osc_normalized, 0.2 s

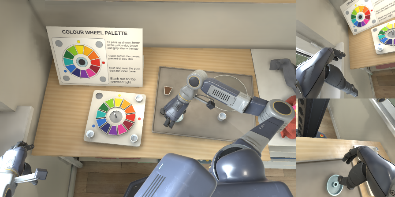R 370 -186 831, 1 1 -100, -45 89 0, 44, tips 15 17 124, 24 76 125, 7 76 125, -10 40 66, -22 39 60. L 316 353 1052, 0 0 -100, -100 0 0, 96, tips 15 12 123, 21 -106 124, 4 -106 125, -13 -107 122, -28 -104 102. Base. Camera 70 39 1847, 39 -13 -91, -33 -95 0

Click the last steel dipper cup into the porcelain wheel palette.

[-0.066, -0.347, 0.000, 0.000, 0.000, 0.000, 0.09, 0.000, 0.000, 0.000, 0.000, 0.000, 0.000, 0.000, 0.000, 0.000, 0.000, 0.000, 0.000, 0.000, 0.000, 0.000, 0.000, -0.002, 0.001, 0.000, 0.000, 0.000, -1.00, 0.000, 0.000, 0.000, 0.000, 0.000, 0.000, 0.000, 0.000, 0.000, 0.000, 0.000, 0.000, 0.000, 0.000, 0.000, 0.000, 0.000, 0.000]
